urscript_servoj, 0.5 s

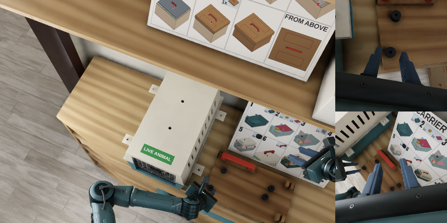R joints 119 35 -110 68 -46 60 -32, 625 -138 1223, 35 57 -75, 85 -53 -1, 34. L joints 62 39 -84 117 -149 71 65, 480 77 928, 59 -20 -78, -32 -95 0, 34. Torso joints 445. Base. Camera 179 124 2248, 38 16 -91, 39 -92 0
servoj([2.0698, 0.6042, -1.9274, 1.1829, -0.7964, 1.0409, -0.5667]) # right
rq_move(177) # right
servoj([1.0817, 0.6745, -1.4655, 2.0468, -2.5984, 1.2371, 1.1405]) # left
rq_move(176) # left
set_torso([0.445])
set_base([0.000, 0.000, 0.0000])

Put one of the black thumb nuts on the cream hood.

servoj([2.0693, 0.6033, -1.9271, 1.1811, -0.7960, 1.0415, -0.5673]) # right
servoj([1.0514, 0.6652, -1.4812, 1.9931, -2.6262, 1.1705, 1.1110]) # left
set_base([0.000, 0.000, 0.0001])
